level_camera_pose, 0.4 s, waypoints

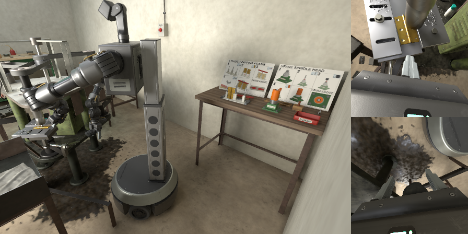R -670 812 1279, -8 99 -13, 83 0 -56, 81. L -879 626 1132, -61 76 20, 32 0 95, 0. Base. Camera 1330, 0 44 90, 100 0 0
R332703570492599487583500444081 L280656533439576520532500595000 B500500500

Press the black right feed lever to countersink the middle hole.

R333702570492599488583500444081 L280657533439577520532500595000
